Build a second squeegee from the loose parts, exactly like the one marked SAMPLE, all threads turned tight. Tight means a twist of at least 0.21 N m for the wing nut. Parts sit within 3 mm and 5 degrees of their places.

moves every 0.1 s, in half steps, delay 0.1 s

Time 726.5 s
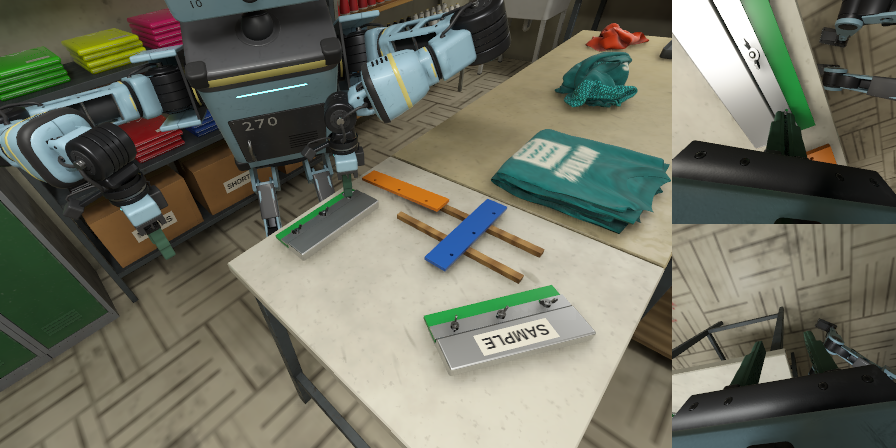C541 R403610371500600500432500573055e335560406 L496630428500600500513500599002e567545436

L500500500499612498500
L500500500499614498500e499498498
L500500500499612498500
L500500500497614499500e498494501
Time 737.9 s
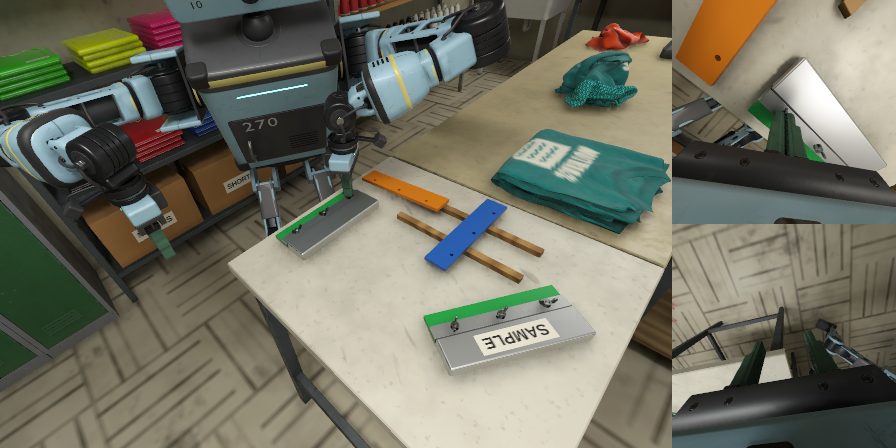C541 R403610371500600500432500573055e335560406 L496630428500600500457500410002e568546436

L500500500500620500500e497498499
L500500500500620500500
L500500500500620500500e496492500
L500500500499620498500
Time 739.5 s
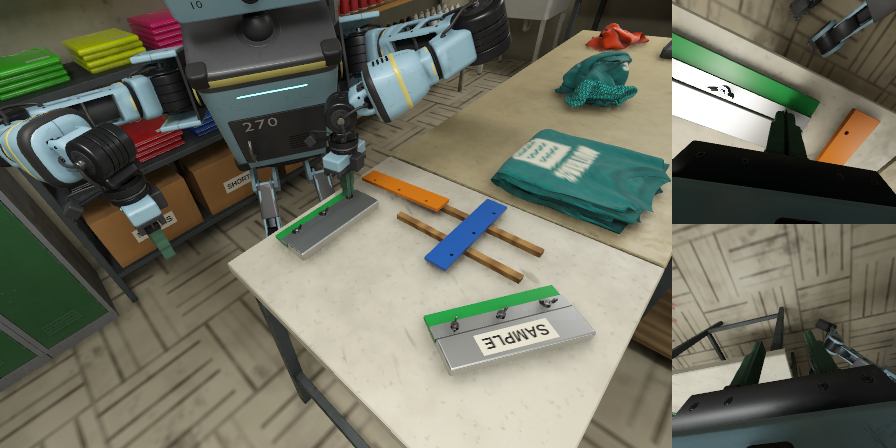C541 R403610371500600500432500573055e335560406 L497630428500600500576500566002e567544436

L500498500499620498500e497496499
L500498500500620500500
L500498500500618500500e496494500
L500498500500620500500
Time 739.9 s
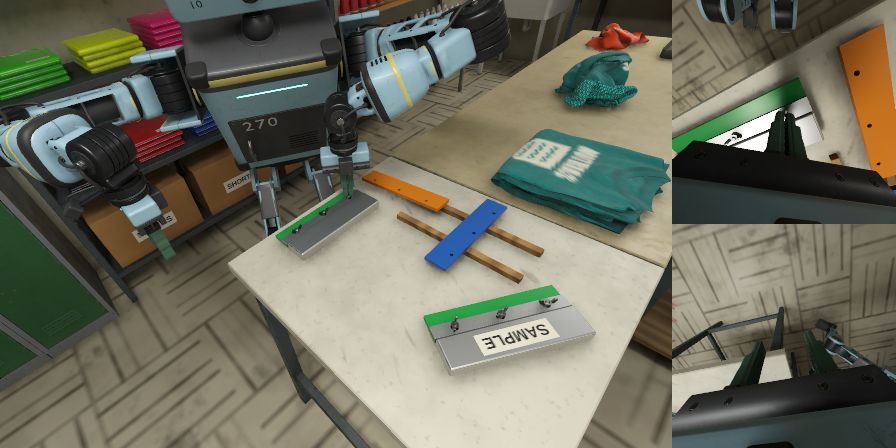C541 R403610371500600500432500573055e335560406 L497630428500600500599500484002e567544436

L500498500500620500500
L500498500500620500500e498494501
L500498500500612500514
L500498500498572501500
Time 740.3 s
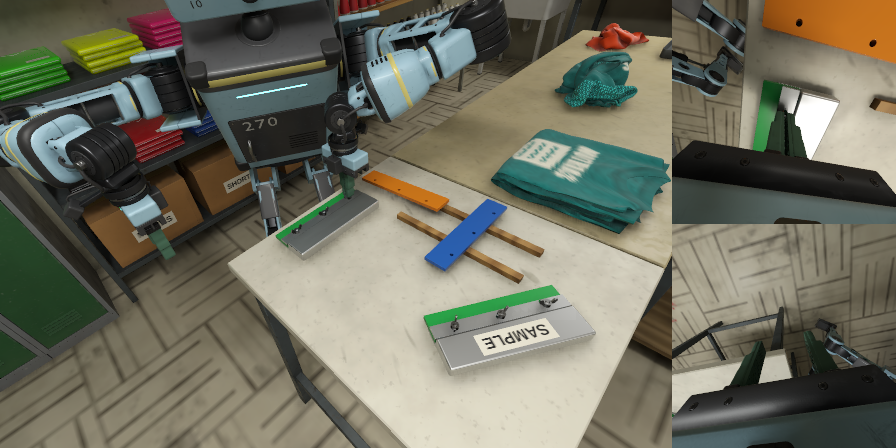C541 R403610371500600500432500573055e335560406 L497630428500600500559500419002e567544436

hold
L500500500500504500500
L500500500502492499531
L500500500500452500500
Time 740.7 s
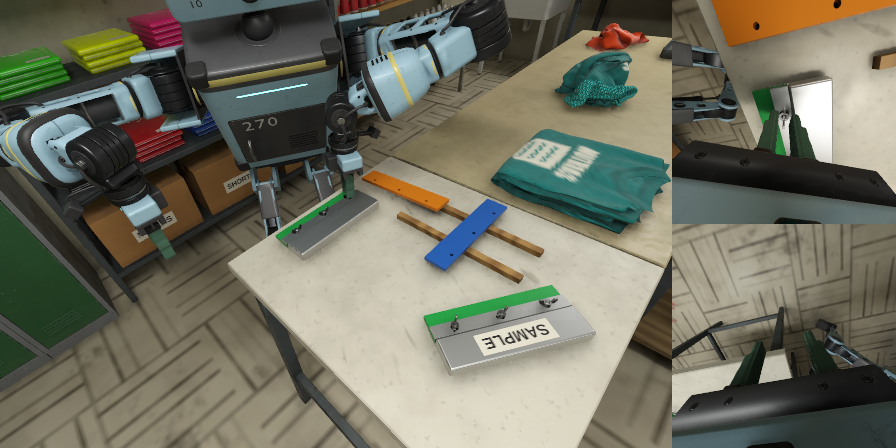C541 R403610371500600500432500573055e335560406 L496630428500600500531500405023e567544436

L500500500500412500500e497500499
L500502500500392500500
L500500500500386500500e497496499
L500500500500386500500
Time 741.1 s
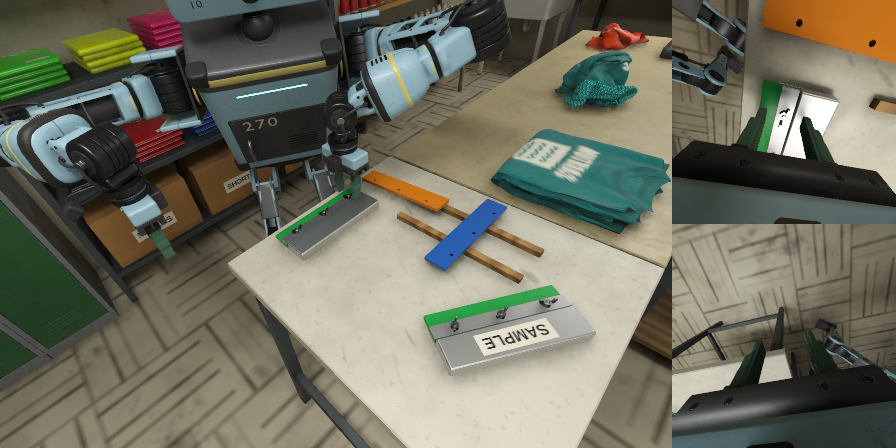C541 R403610371500600500432500573055e335560406 L497630428500600500575500434047e567544436

L500500500500388500500
L500500500500388500500e502504499
L500500500501386502500
L498500501501388502500e500500500
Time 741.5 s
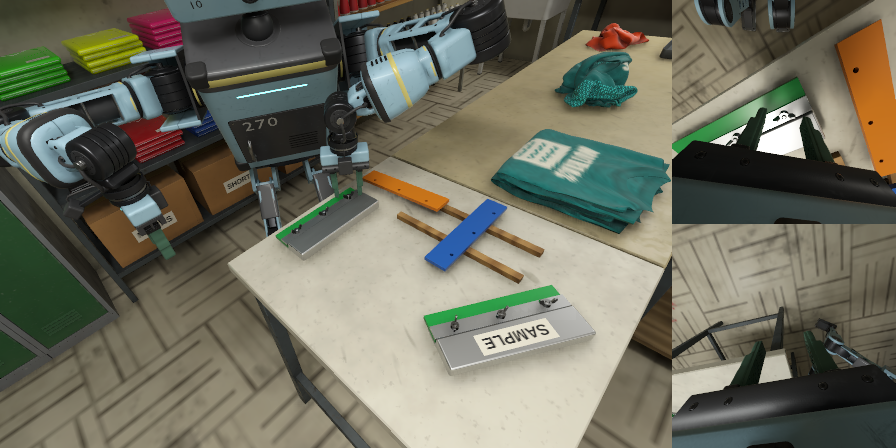C541 R403610371500600500432500573055e335560406 L497630428500600500599500512047e567544436

L500500500500388500500
L500500500500388500500e497498499
L500500500500386500500
L500500500500388500500e500498500
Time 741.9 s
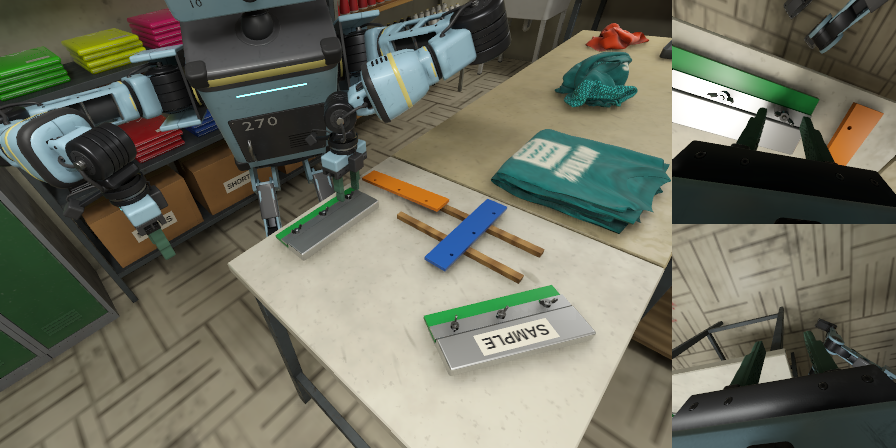C541 R403611371500600500432500573055e335560406 L496630428500600500549500587047e567545436

L500500500501396502479
L500500500500432500500
hold
hold
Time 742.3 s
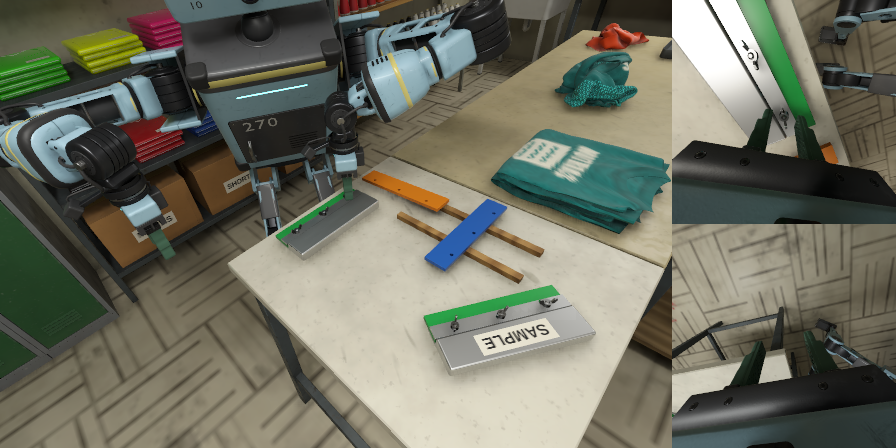C541 R403610371500600500432500573055e335560406 L496630428500600500491500600026e567545436

hold
hold
L500500500501500502474
hold
L500500500500500500500
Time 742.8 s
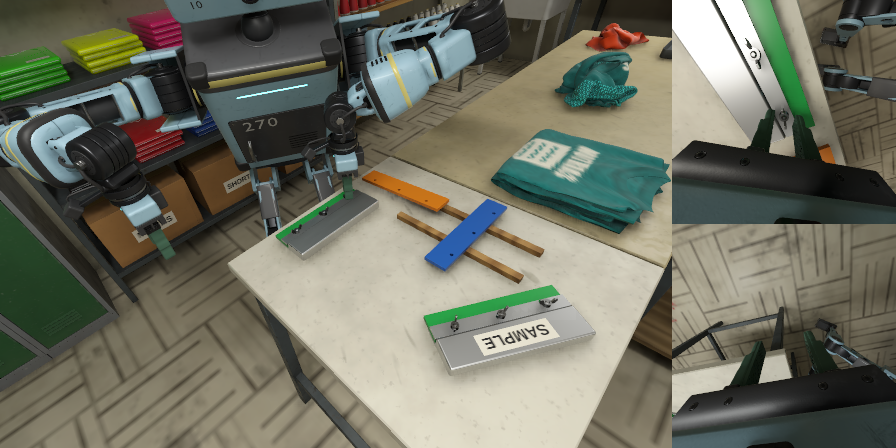C541 R403610371500600500432500573055e335560406 L496630428500600500490500600024e567545436

hold
hold
hold
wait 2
L500512500500516500500
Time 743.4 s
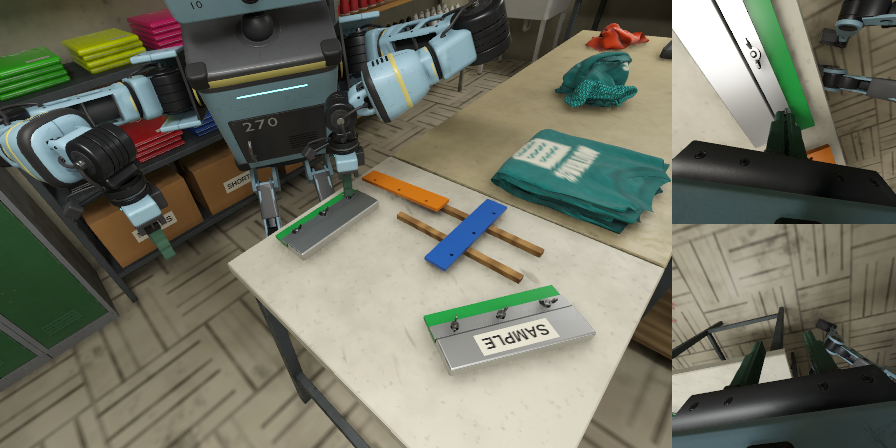C541 R403610371500600500432500573055e335560406 L496630428500600500490500600002e567545436

L500522500500536500500
L500524500500566500500e491504491
L500520500502594499500
L500520500502608499500
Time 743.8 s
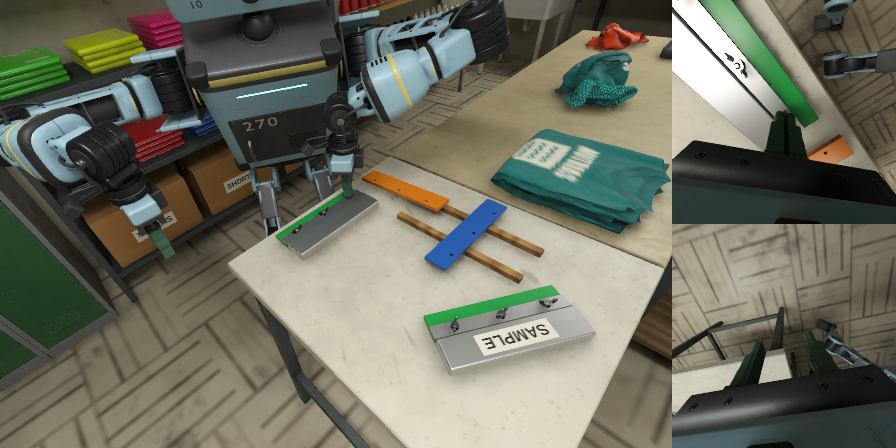C541 R403610371500600500432500573055e335560406 L496630428500600500525500597003e567545436

L500520500500610500500
L500520500498610501500e494508494
L500520500500610500500e496504493
L500520500500610500500e492502493
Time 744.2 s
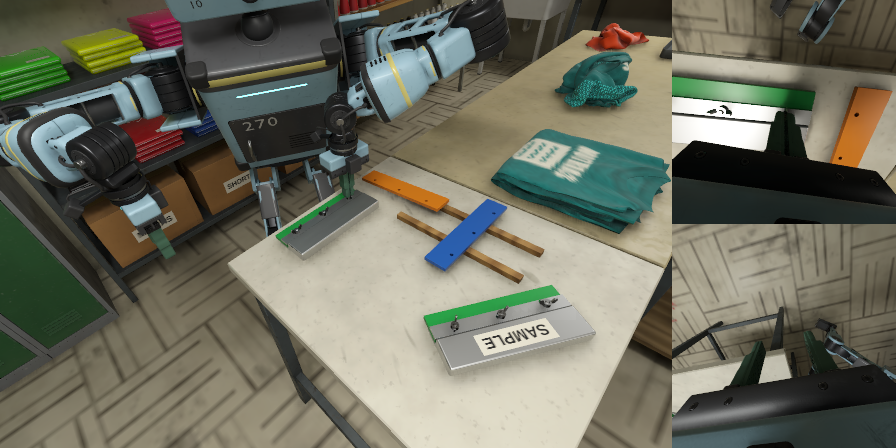C541 R403610371500600500432500573055e335560406 L496630428500600500592500539002e566544435

L500520500500606500500
L499520498500584500500
L499520498500560500500
L499520498500548500500
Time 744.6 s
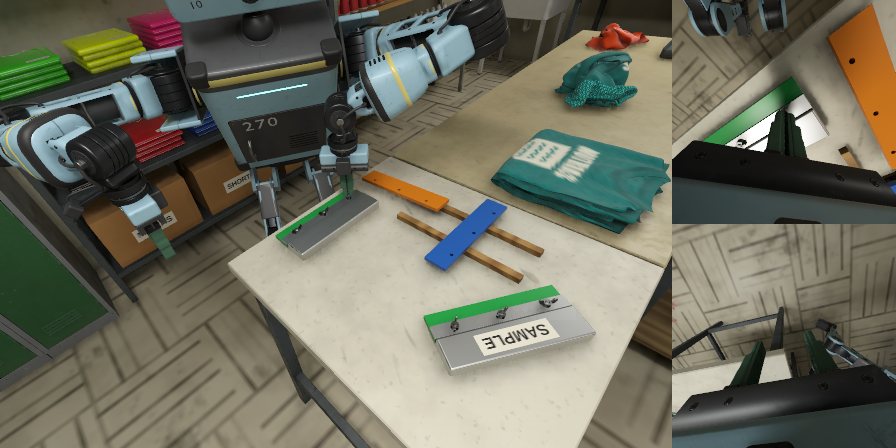C541 R403610371500600500432500573055e335560406 L497630428501600500599499484002e566543435

L499520498501544502500
L499520498501544502500e494504494
L499520498500544500500e493502492
L499520498500546500500
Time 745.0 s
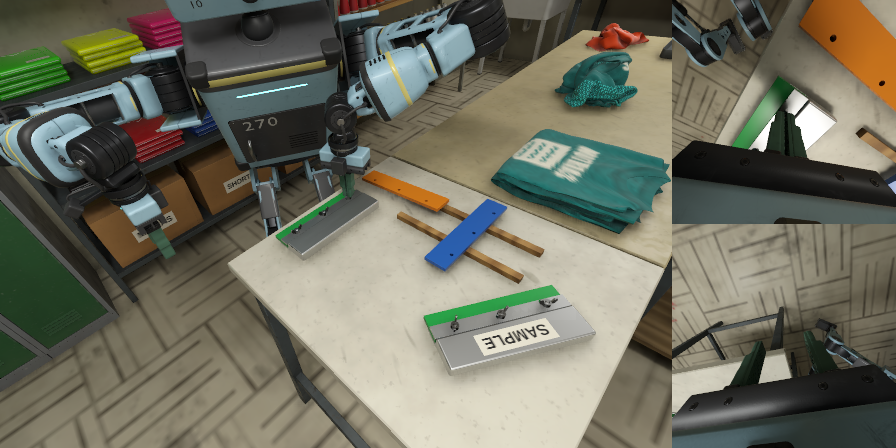C541 R403610371500600500432500573055e335560406 L497630428500600500588500453002e566542436

L499520498500546500500
L499520498501546502500
L497520499501544502500
L497520499500532500500
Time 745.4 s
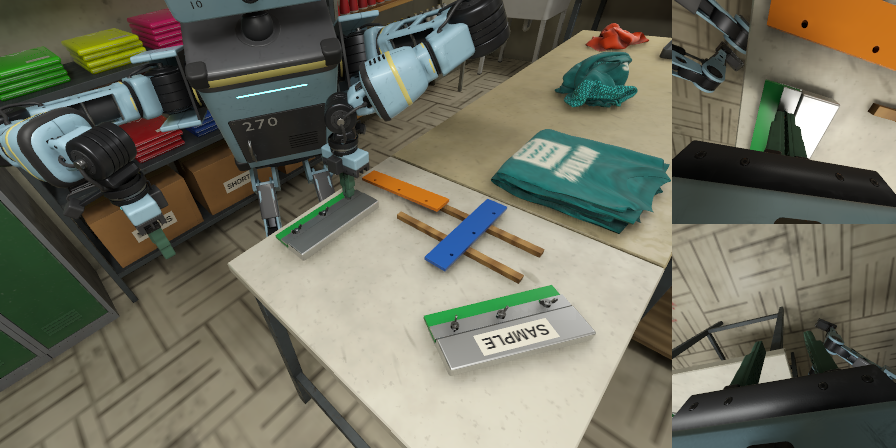C541 R403610371500600500432500573055e335560406 L497630428500600500569500427002e566542436

L497520499500524500500
L497520499501520502500
L499500498500498500500
hold
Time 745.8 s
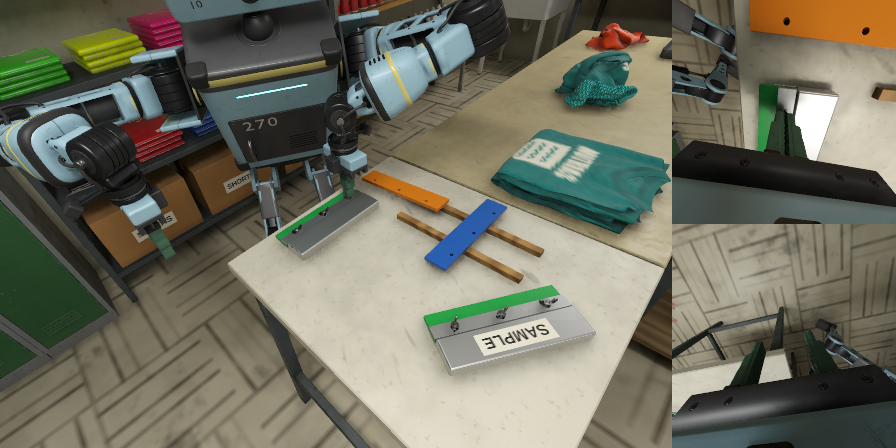C541 R403610371500600500432500573055e335560406 L497630428500600499558499418003e566542435

hold
L500500500
hold
L500500500500500500520
hold
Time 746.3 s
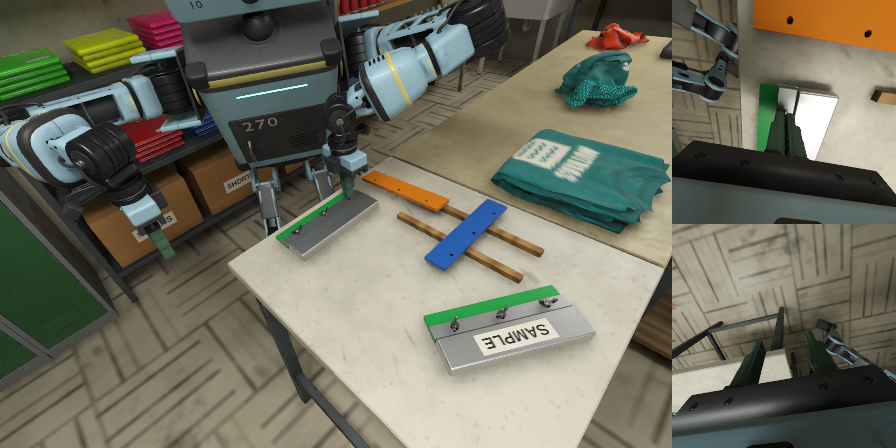C541 R403610371500600500432500573055e335560406 L497630428501600499561499421002e566542435

hold
hold
hold
hold
Re500492500 L500472500500500500540e502478508
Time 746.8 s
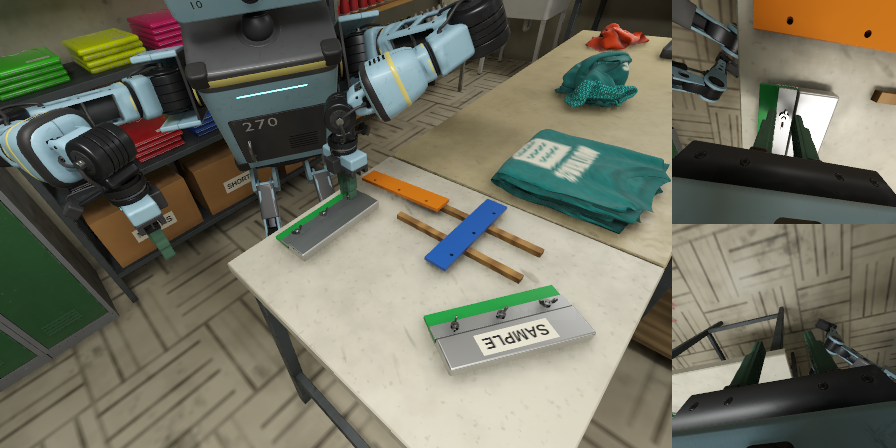C541 R403610371500600500432500573055e335560406 L497630428501600499561499421022e566542435

L499440503500500500540e507458521
L498414508501500502540
L496406518503500501540e520474535
L493408529501500502540e521490529
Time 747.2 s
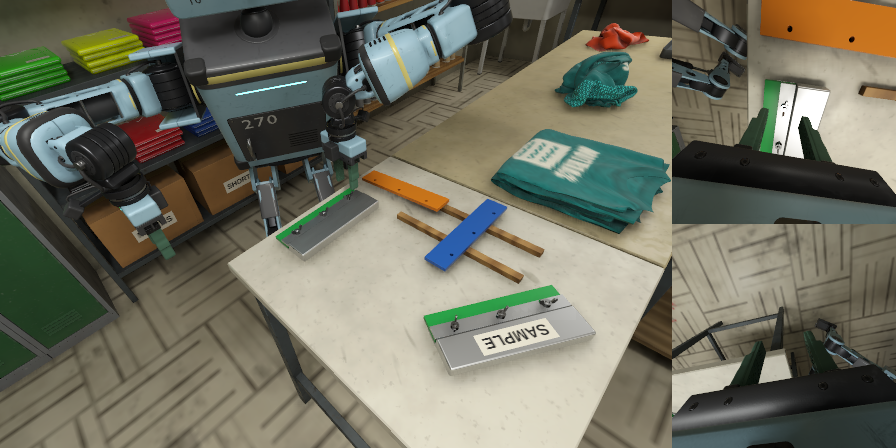C541 R403611371500600500432500573055e335559406 L496616429500600499561500421058e568534442

L493418536500500500540e516494521
L493434536502500499531e511496512
L493450532e505500504
L496474518
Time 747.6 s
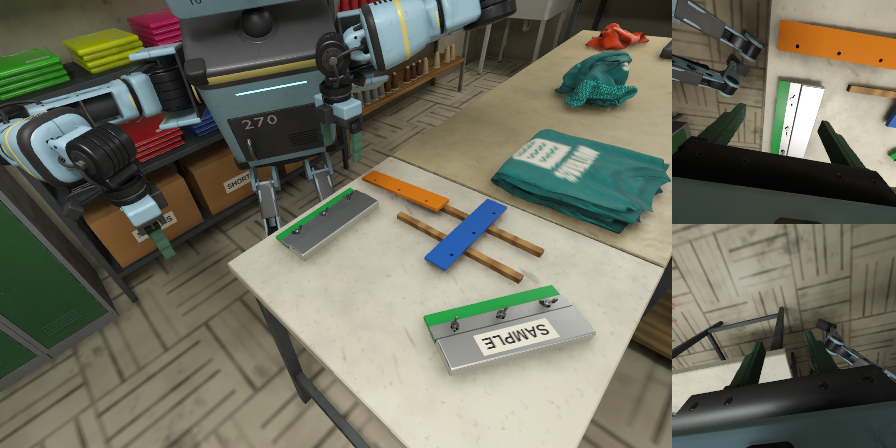C541 R403610371500600500432500573055e335559406 L495601436500600499561500421108e571533445

hold
L500500500
hold
hold
